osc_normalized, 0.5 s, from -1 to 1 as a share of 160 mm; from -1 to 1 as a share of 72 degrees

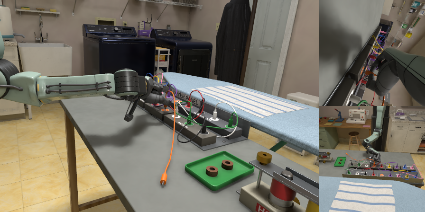R 663 -42 66, 92 -7 -39, 9 100 3, 0, tips 23 40 129, 26 64 131, 8 54 76, -13 52 67. Base. Camera 183 -773 329, 50 81 -31, 86 -50 6

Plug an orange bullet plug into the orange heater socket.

[0.001, 0.000, -0.059, -0.002, 0.001, 0.001, 1.00, -0.003, 0.023, -0.010, 0.003, -0.020, -0.015, 0.000, 0.000, 0.000, 0.000, 0.000, 0.000, 0.000, 0.000, 0.000]
